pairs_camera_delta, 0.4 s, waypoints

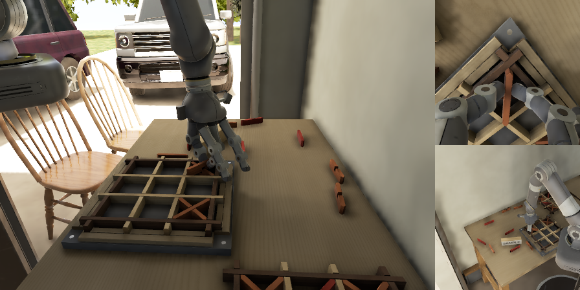R -27 35 691, 9 92 38, 65 23 -72, 6, tips 0 -15 176, 30 106 170, 0 14 178, -30 107 170. Base. Camera 396, -3 -90 -44

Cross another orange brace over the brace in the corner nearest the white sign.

position x=+0 y=+3 z=+0 rotation rx=+0.3 ry=+0.1 rz=-0.1 grip=+1 thumb thumb_x=+0 thumb_y=-1 thumb_z=+0 index index_x=+0 index_y=+0 index_z=+0 middle middle_x=+0 middle_y=+1 middle_z=+0 ring ring_x=+0 ring_y=+0 ring_z=+0 | base forward=+0 left=+0 turn_left=+0.0
